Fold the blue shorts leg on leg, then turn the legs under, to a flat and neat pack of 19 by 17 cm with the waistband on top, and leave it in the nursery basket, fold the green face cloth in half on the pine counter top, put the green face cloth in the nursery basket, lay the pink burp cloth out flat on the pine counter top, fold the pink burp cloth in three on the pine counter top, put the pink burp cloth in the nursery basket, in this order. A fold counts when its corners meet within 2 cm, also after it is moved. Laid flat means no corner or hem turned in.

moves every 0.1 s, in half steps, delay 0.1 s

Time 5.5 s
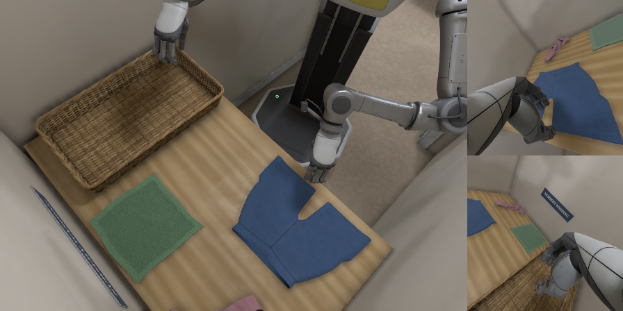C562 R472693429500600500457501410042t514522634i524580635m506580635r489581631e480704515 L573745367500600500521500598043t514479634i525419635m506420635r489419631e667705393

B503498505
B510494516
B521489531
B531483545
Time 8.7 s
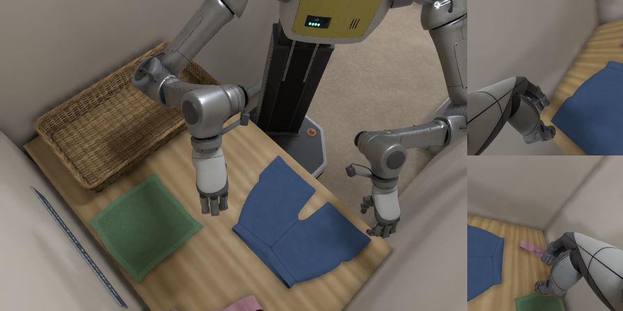C562 R502703327500600501513501401042t514521634i524580635m506580635r489581631e458701413 L611745326501600500473500596043t514479634i525419635m506420635r489419631e682705392

R548540472498488501500
R550542472498488501500
R550542470498488499500
R552544469499488498500
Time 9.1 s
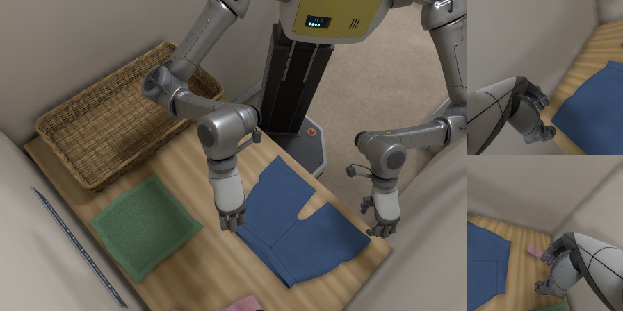C562 R512712320500600501522501402042t514521634i524580635m506580635r489581631e464705409 L611745326501600500473500596043t514479634i525419635m506420635r489419631e682705392

R552546469500488500500
R554546469498486501500
R553546467498486499500
R551546467498488499500
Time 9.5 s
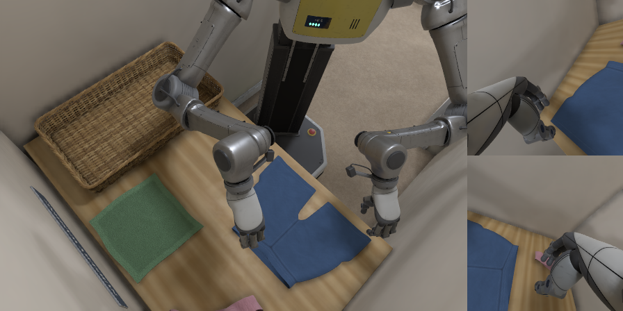C562 R523722313500600501531501405042t514521634i524580635m506580635r489581631e471708405 L611745326501600500473500596043t514479634i525419635m506420635r489419631e682705392

R552546469498488501500
R552544469498486501500
R550542470498488501500
R548542470499488498500
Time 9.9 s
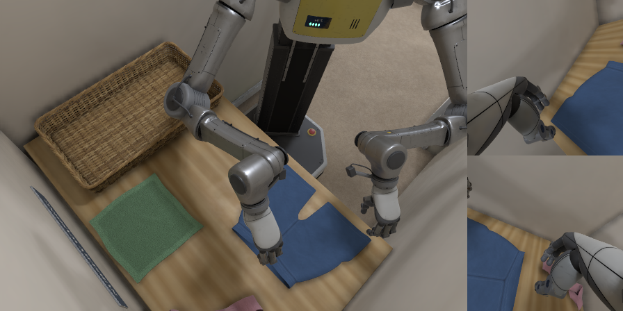C562 R534732306500600501540501409042t514521634i524580635m506580635r489581631e479710400 L611745326501600500473500596043t514479634i525419635m506420635r489419631e682705392

R548542472499488498500
R544538473498490501500
R541536474498490501500
R539534475498490499500
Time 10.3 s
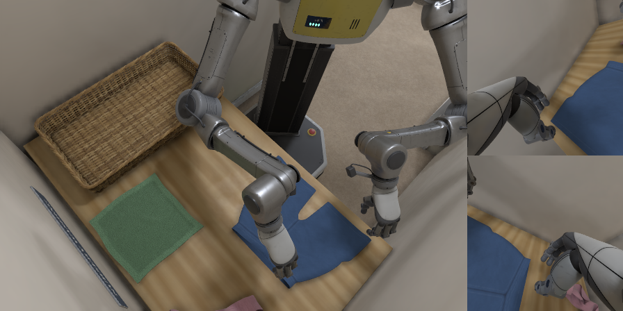C562 R544741300500600501548501412042t514521634i524580635m506580635r489581631e488710396 L611745326501600500473500596043t514479634i525419635m506420635r489419631e682705392

R535532478498490499500
R534528480498492501500
R529524484498494501500
R525522487500494500500
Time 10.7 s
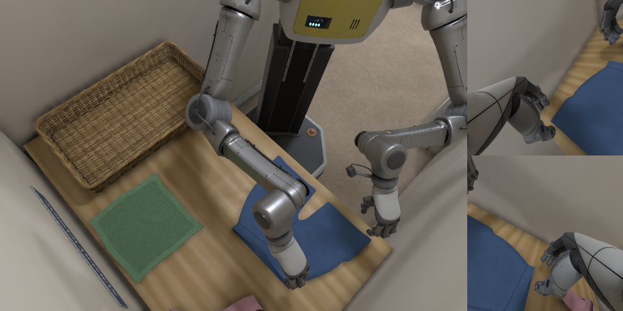C562 R552748294500600500554500416042t514521634i524580635m506580635r489581631e495710392 L611745326501600500473500596043t514479634i525419635m506420635r489419631e682705392

R514510492
hold
R499498502
hold
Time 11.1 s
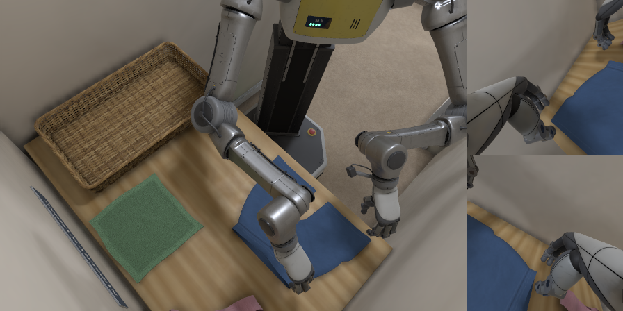C562 R555751293500600501555501417042t514521634i524580635m506580635r489581631e499709390 L611745326500600500473500596043t514479634i525419635m506420635r489419631e682705392

hold
hold
hold
R499496504
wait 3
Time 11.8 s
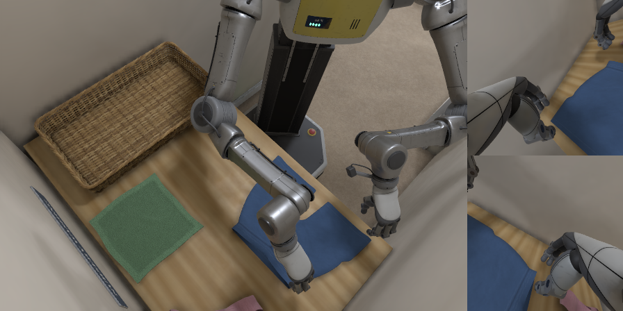C562 R555750293500600500555500417042t514521634i524580635m506580635r489581631e498709390 L611745326500600500473500596043t514479634i525419635m506420635r489419631e682705392

R502504499500498500500t500503500i500499500m500499500r500498500 L502502499500496500500t500499500i500502500m500502500r500502500
R503508497500496500500i501500500m500499500r500497500 L505504495500492500500t500497500m500501500r500504500
R505510496500496500500t501510498i500496499m500498499r500497500 L508508492500488500500t501485498i499508499m500504499
R507512494498496499500t500501500i500499500m500499500r500499500 L510510491500486500500t500498500i500502500m500502500
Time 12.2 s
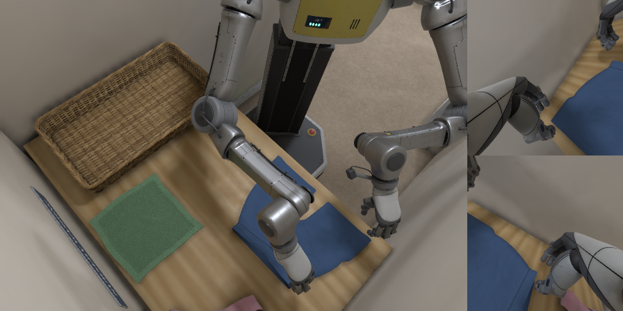C562 R555752292500600501557501418039t514524634i525579635m506579635r489579631e499709390 L612746325500600500469500595039t514477634i525421635m506421635r489422631e682706392

R507514494498494499500t500501499r500499500 L510514491500486500500t500492498i500505499m500504499
R507516494500494500500t500508499i500496500m500497500 L510516491500486500500t499506501i501498501m500500501
R507516494500494500500t500498500i500500501m500499500 L508520492498486501500
R507518494t499496501i500500501 L510522491498486501500
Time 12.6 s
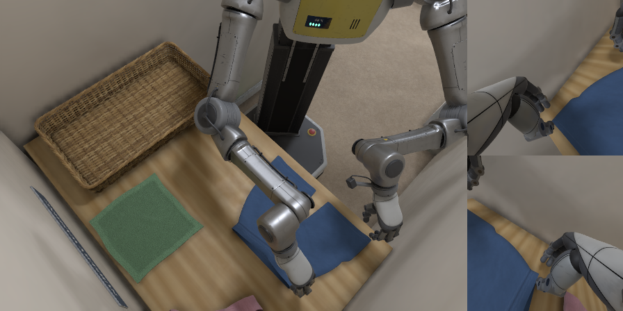C562 R556756290500600500560500420029t515531633i525576635m506577635r489577631e501709389 L614750322500600501459500591032t515472633i525425635m506424635r489423631e679708392

R505518496500496500500i500501500 L510524491500486500500i500499500m500499500
R503520497500496500500 L510526491500486500500
R503520497 L508528492500486500500
R502522499500498500500 L508528492500488500500
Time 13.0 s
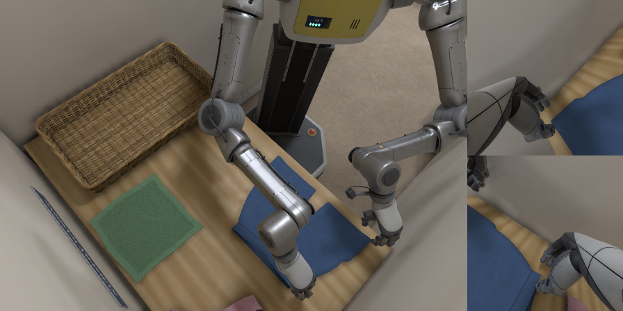C562 R558760289500600500562500422036t514525634i525577635m506577635r489577631e504708388 L616755320500600500450499587037t514476634i525423636m506423636r489423631e677710393

R502522501 L509528493498490501500e489504499
R502520501498498501500 L507528494498492499500
R501520502 L507528494499492498500
R501520502 L503530497500494500500
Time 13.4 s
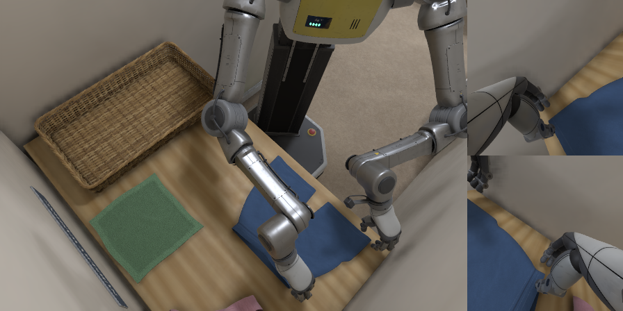C562 R558765288500600500564500423036t514525634i525577635m506577635r489577631e506709387 L617762318500600500444500583037t514476634i525423636m506423636r489423631e675712394

R501518502 L503530497500496500500
R502516501 L504528499500496500500
R501514502500498500500 L504526499498496501500
R499510502 L504522499
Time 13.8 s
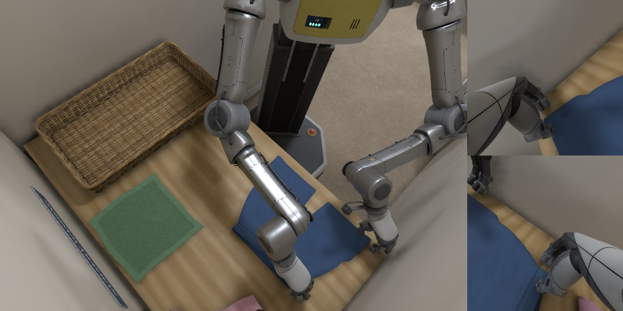C562 R558770288500600500564500423036t514525634i525577635m506577635r489577631e508709388 L618769317500600501441500581037t514476634i525423636m506423636r489423631e672714395

R499504502500500500500 L502512501
hold
hold
hold
R499500502 L501500502
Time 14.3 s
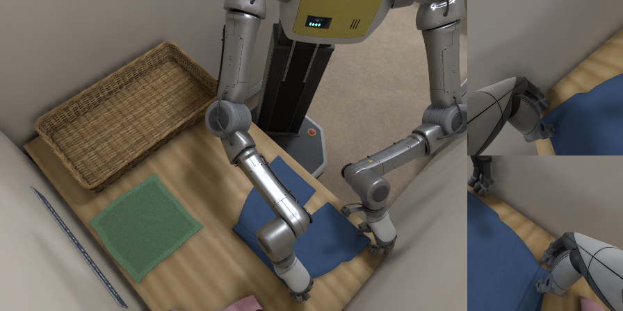C562 R558771288500600500564500423036t514525634i525577635m506577635r489577631e509709387 L619771317500600500440500580037t514476634i525423636m506423636r489423631e672715396

R499502502 L500502500
R501502502 L499502502
R501502504 L499502502
hold
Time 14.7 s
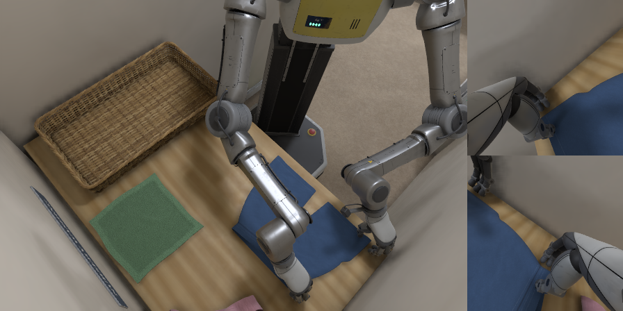C562 R558772288500600500564500423036t514525634i525577635m506577635r489577631e509709387 L619772317500600500440500580037t514476634i525423636m506423636r489423631e671715396

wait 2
L501500502
R501500502
R501502502 L501502502
R499502502
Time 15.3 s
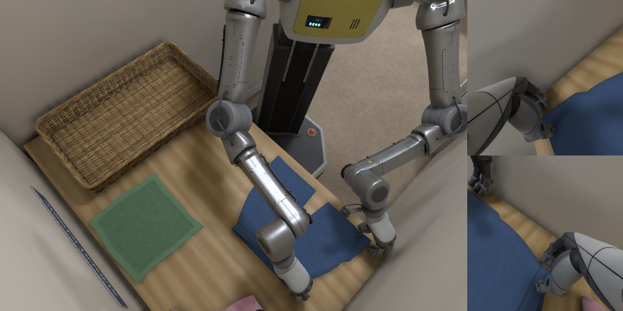C562 R558772288500600500564500423036t514524634i525577635m506577635r489577631e509709387 L619772317500600500440500580037t514476634i525423636m506423636r489423631e671716396

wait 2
Li500502500m500501500
R499502504t501504500i500497500m500497500r500496500 L499502502t501496500i500505500m500504500r500504500
R498502507t501505500i500496500m500496500r500495500 L497502505t501495500i500506500m500505500r500505500
R496502507t501505500i500496500m500496500r500495500 L496502507i500506500m500506500r500505500
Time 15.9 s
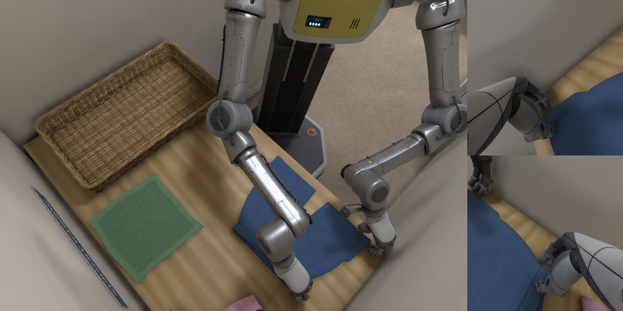C562 R558772288500600500564500423035t514525634i525576635m506577635r489576631e509709387 L619772317500600500440500580034t514475634i525425636m506424636r489424631e671716396

R496502507t501505500i500496500m500496500r500495500 L496502507t501496500i500506500m500506500r500505500
R496502507t501504500i500496500m500496500r500495500 L496502507t501496500i500506500m500506500r500505500
R496502507t501504500i500496500m500496500r500495500 L495502505t501496500i500506499m500506499r500505500
R496502507t501504500i500496500m500496500r500495500 L495502505i500507499m500506499r500505500
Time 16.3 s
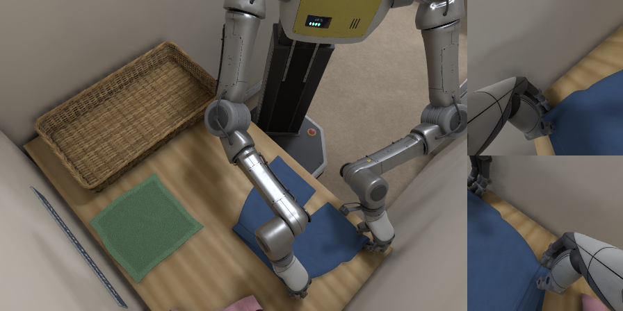C562 R557772289500600500564500423024t515530634i525571635m506571635r489569631e508710388 L618772318500600500440500580021t515470634i525433636m506432636r489431631e671716396

R496502507t501504500i500495500m500496500r500495500 L496502507t501496500i500506500m500505500r500505500
R496502507t501504500i500495500m500496500r500495500 L496502507m500504500r500505500
R496502507t501504500i500495500m500495500r500495500 L496502507t501496500i500505500m500504500r500505500
R496502507t501504500i500495500m500495500r500495500 L496502507t501496500i500506499m500505500r500505500
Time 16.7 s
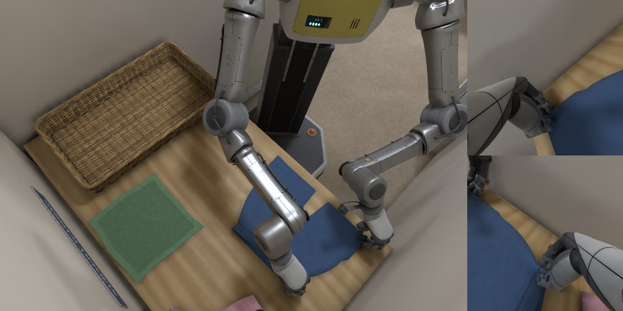C562 R557772290500600500564500423015t516535634i525566635m506566635r489563631e507711389 L617772319500600500440500580011t516466634i525440636m506438635r489437631e671717397

R496502507t501504500i500494500m500495500r500495500 L494502508i500506499m500505500r500505500e496496495
R498502507t501504500i500494500m500495500r500495500 Lt501497500i499505499m500505500r500505500e496496495
Rt501504501i500493500m500495500r500494500 Lt500497501i499504500m500505500r500505500
Rt501504500i500492499m500494500r500495500 Lt501497501m500505500r500505500
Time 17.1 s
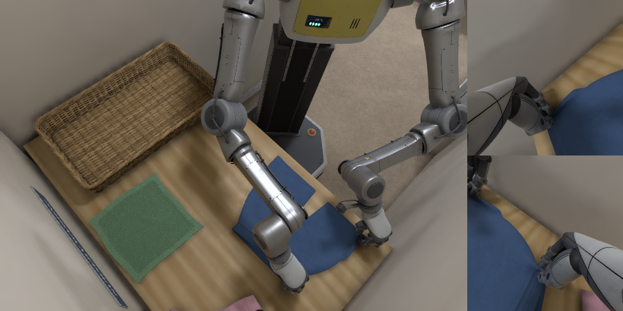C562 R556772291500600500564500423005t517539634i525560636m506561636r489557632e506711390 L617772320500600500440500580001t517462634i525445635m506444636r489443632e671716396

Rt501506500i499491498m500494500 Lt501495500i500504499m500505499
Rm500493499 Lt501493500
Rt501510497i498492497m500496498 Lt501490497i498505498
Rt503525490i495484493m499491495 Lt503475490i496513494m499510495
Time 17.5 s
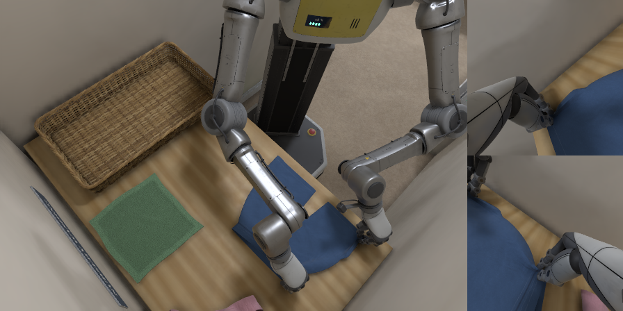C562 R556772291500600500564500423000t517540636i526556636m507557637r489552632e506711390 L617772320500600500440500580000t517461636i526446636m507445637r489448632e671716396

Rt505538482i493477490m499487493 Lt505462482i493521490m499514493
Rt506542478i493475487m499486492 Lt506459479i493523489m499515492
Rt506541479 Lt505460479
Rt505540479i493477488 Lt505461479
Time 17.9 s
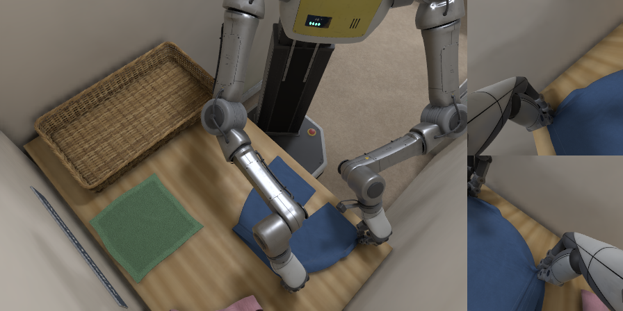C562 R556772291500600500564500423000t517542635i526554636m508556636r489552632e506711390 L616772320500600500440500580000t517458635i527447635m506447636r489448632e671716396

Rt505540479 Lt505461479
Rt505539479 Lt505461479
Rt505539479 Lt505461479
R499500502t505539479 L501496502t505461480
R499496502499500498500t505539479 L501488502500504500500t505461480
R497490503498500499500t505539479 L499478502499506498500t505461480
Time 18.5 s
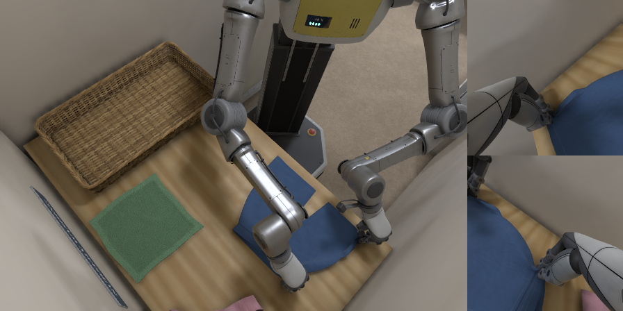C562 R556772291500600500564500423000t517543635i526555636m509557636r489552632e506711390 L616772320500600500440500580000t517458635i526447635m504449636r489449631e671716396

R497484505498500499500t505539479 L497470505499508498500t505461480
R496480507497500497500t505539479 L498464507498508501500t505461480
R496478507497500497500t505539479 L496462507498510501500t505461480
R496478507495500497500t505539479 L492460508499510498500t505461480
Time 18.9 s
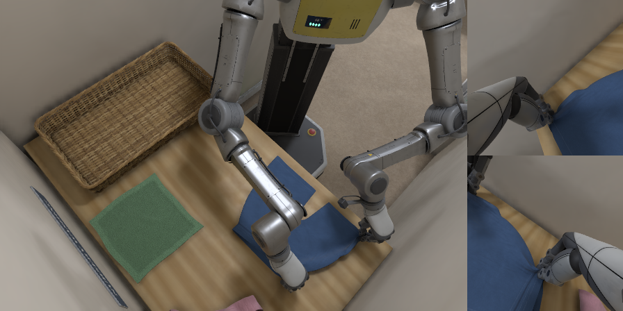C562 R556769291502600498564498423000t517543635i526555636m509557636r489552632e503712391 L616767320500600499445501583000t517458635i526447635m504449636r489449631e673715396

R496478507495500497500t505539479 L491460511499510498500t505461480
R494478508497500497500t505539479 L489460513499512498500t505461480e511482489
R493476510497500497500t505539479 L488458516499512498500t505461480e511482487
R491476513496500495500t505539479 L484458519499512498500t505461480e507486490
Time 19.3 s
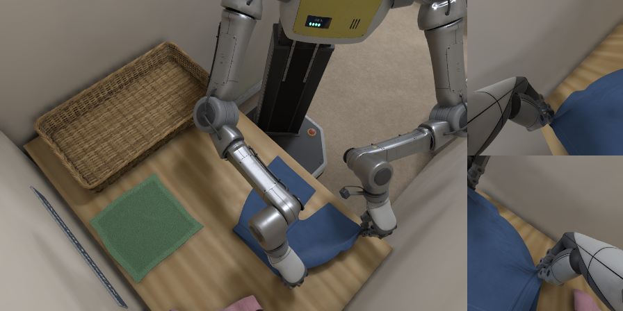C562 R555765292504600496564494423000t517543635i526555636m509557636r489552632e500713393 L614758322501600498452502587000t517458635i526447635m504449636r489449631e676712395

R489478513496500495500t505539479 L483458521499512498500t505461480e504488491
R487478514497500497500t505539479 L479460522499514498500t505461480
R488478516495500497500t505539479 L478462525499514498500t505461480
R486480516495500497500t505539479 L476464527499512498500t505461480
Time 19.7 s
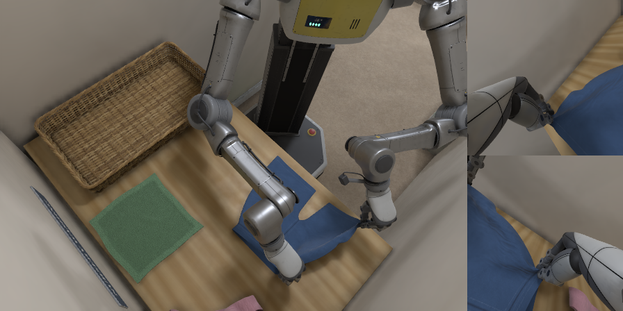C562 R553760295507600493563490423000t517543635i526555636m509557636r489552632e495714396 L611750326503600497460503592000t517458635i526447635m504449636r489449631e677709393

R486482516497500497500t505539479 L477466529499512498500t505461480
R486482516496500495500t505539479 L473468528499512498500t505461480
R486486518t505539479 L475470528499512498500t505461480
R484486519497500497500t505539479 L473474530500512500500t505461480
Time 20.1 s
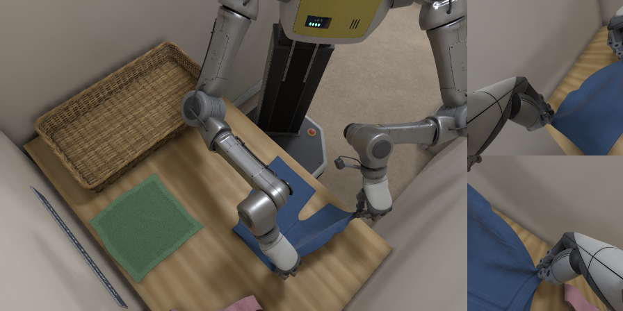C562 R550756298510599490563486424000t517543635i526555636m509557636r489552632e490716400 L606743331504600496468505595000t517458635i526447635m504449636r489449631e677708392

R486486516497498497500t505539479 L475478530500510500500t505461480e493492490
R488488516497498497500t505539479 L476482527499510498500t505461480
R488490516497500497500t505539479 L478484527499508498500t505461480
R490492515t505539479 L480486524499508498500t505461480
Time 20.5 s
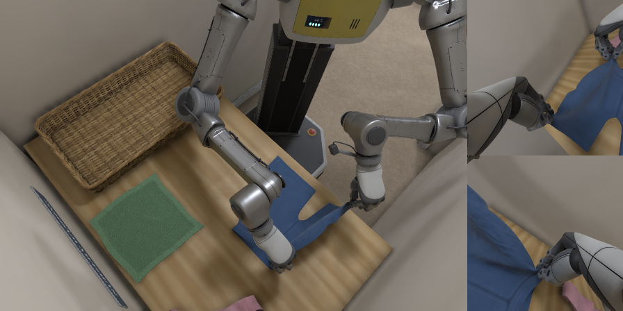C562 R547754301512599488563483424000t517543635i526555636m509557636r489552632e486717404 L600738337504600495476505597000t517457635i526447635m504449636r489449631e675707390

R489494513498500499500t505539479 L483488521500508500500t505461480
R494494508t505539479 L488492516t505461480
R497496505t505539479 Lt505461479
Rt505539479 Lt505461479
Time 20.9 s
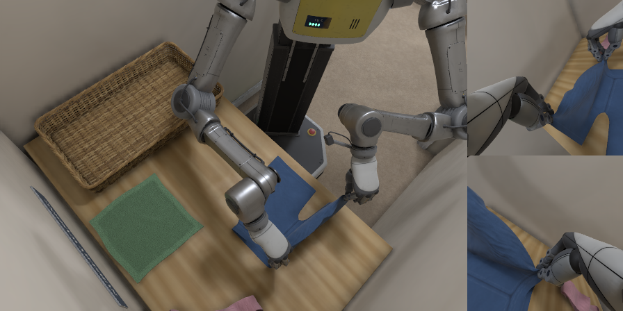C562 R545753303513598486563481425000t517543635i526555636m509557636r489552632e483718406 L596736341504600495481506598000t517457635i526447635m504449636r489449631e673708389

Rt505539479 L502498501t505461480
Rt505539479 Lt505461480
Rt505539479 Lt505461479
Rt505539479 Lt505461479
Rt505539479 Lt505461479
Rt505539479 Lt505461480
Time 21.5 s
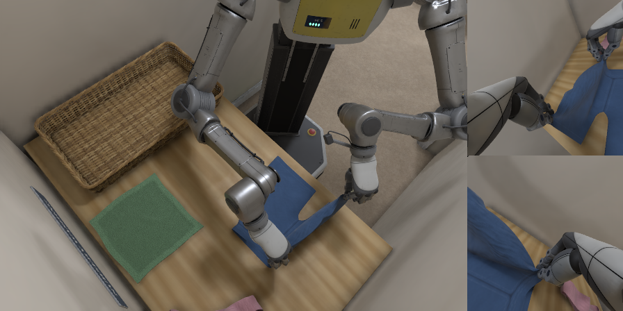C562 R545753303513598486563481425000t517543635i526555636m509557636r489552632e483718406 L596736341504600495481506598000t517457635i526447635m504449636r489449631e673708389

Rt505539479 Lt505461480
Rt505539479 L499496502499502498500t505461479
R497494505499500498500t505539479 L494492508499504498500t505461479
R494492508t505539479 L490486515500504500500t505461479
R493490512498500499500t505539479 L487482520500506500500t505461480
R493490512t505539479 L485482521500506500500t505461480
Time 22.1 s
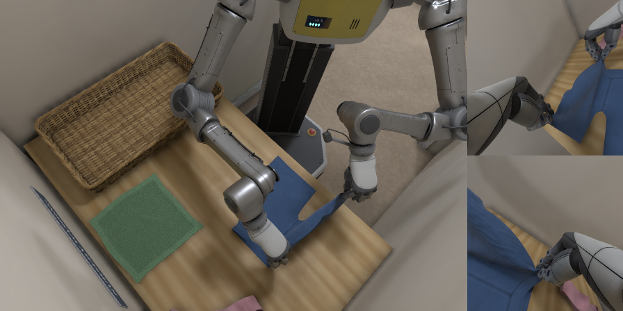C562 R544752303514598486563480425000t517543635i526554636m509557636r489552632e482718407 L595735342505600495483506598000t517457635i526447635m504449636r489449631e672707389

R491490513498500499500t505539479 L482482524499508498500t505461479
R491490513t505539479 L480482524499508498500t505461479
R487492514497500497500t505539479 L478484527499508498500t505461479
R488492516t505539479 L476486527500508500500t505461480
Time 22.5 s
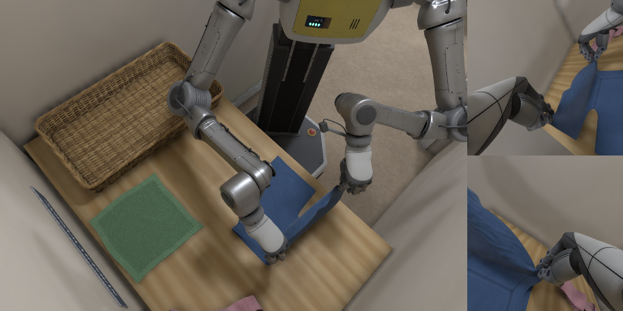C562 R542750306515598484562478425000t517543635i526554636m509557636r489552632e480718410 L591731347506600494488506599000t517457635i526447635m504449636r489449631e669707387

R488494516t505539479 L477490529500508500500t505461480
R488496516497500497500t505539479 L476494532499508498500t505461479e479498493
R486498518t505539479 L474498532499508498500t505461479e478500494
R484500519497500497500t505539479 L472502533499508498500t505461479e476504496
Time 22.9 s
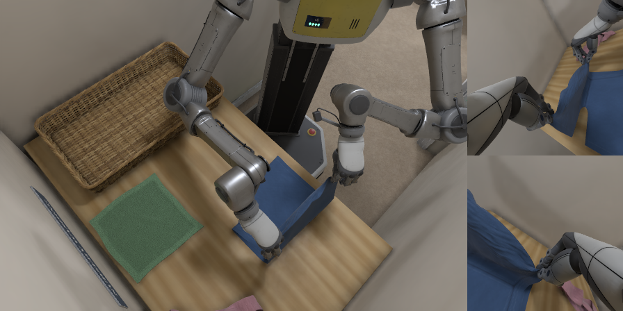C562 R539749308517597482562476425000t517543635i526554636m509557636r489552632e477719413 L586729353506600494494507600000t517457635i526447636m504449636r489449631e665708386

R486502518497500497500t505539479 L470504535499508498500t505461479e476502494
R486504518497500497500t505539479 L470506535499508498500t505462479e479488485
R486502518495500497500t505539479 L470510535500506500500t505462479e481476478
R484504519495500497500t505539479 L472512535500506500500t505462480e480470474
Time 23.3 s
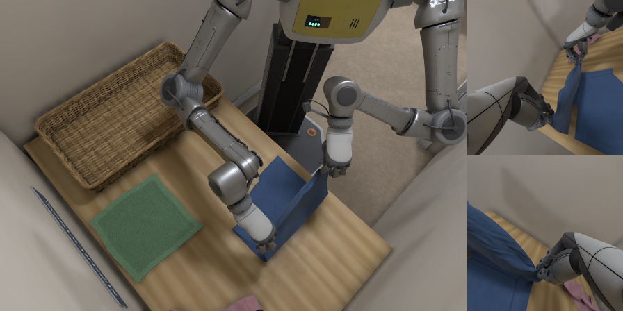C562 R536750312519596480561473426000t517543635i526554636m509557636r489552632e473720418 L579730359507599493500508600000t517457635i526447636m504449636r489449631e660707384

R486506518497500497500t505539479 L474512532t505462480e477466471
R486506516497500497500t505539479 L475512530499502498500t505462480e475464472
R488504516497500497500t505539479 L477514529t505462480e472468475
R490506515497500497500t505539479 L479516529t505462480e474474480
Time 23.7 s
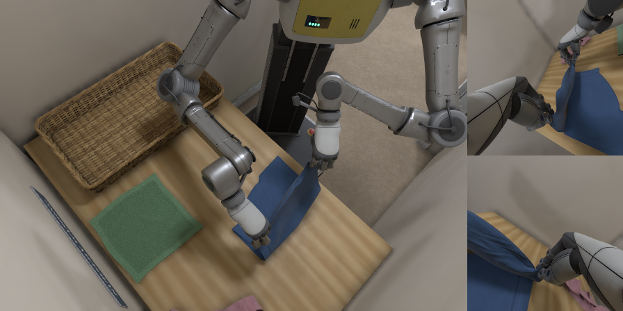C562 R533752315522595478560469426000t517543635i526554636m509557636r489552632e470721424 L573733366508599492502508600000t517457635i526447636m504449636r489449631e655701379

R490508515497500497500t505539479 L480520526t505462480e473484487
R489508513495500497500t505539479 L482520524499502498500t505462480e473490493
R491510513t505539479 L484522523t505462480e474496497
R493510512498500499500t505539479 L485520521t505462480e477500500
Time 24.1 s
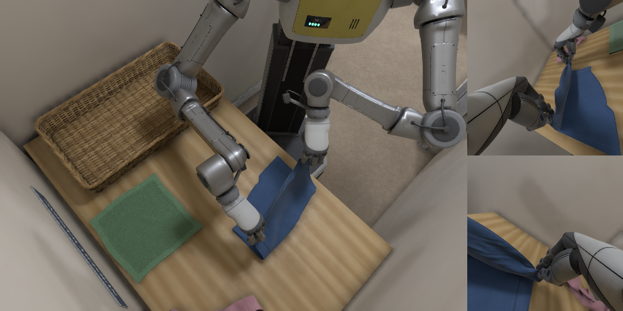C562 R530753318524594475559466427000t517543635i526554636m509557636r489552632e468722428 L568738371509599491503509600000t517457635i526447636m504449636r489449631e649697376

R494508510498500499500t505539479 L487522520500500500500t505462480e480506501
R494508510498500499500t505539479 L488520518t505462480e483508505
R494508510498500499500t505539479 L490518515t505462480
R496506507498500499500t505539479 L491514513t505462480
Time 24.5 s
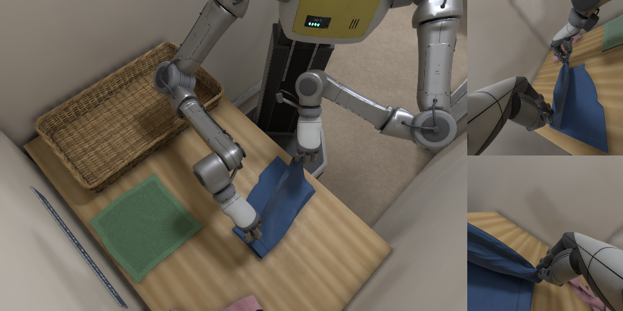C562 R528756320525593474559464428000t517543635i526554636m509557636r489552632e467723431 L565743374510599491503509600000t517457635i526447636m504449636r489449631e644698376

Rt505539479 L496508509t505462480
Rt505539479 Lt505462480
Rt505539479 Lt505462480
Rt505539479 Lt505462480
Rt505539479 Lt505462480
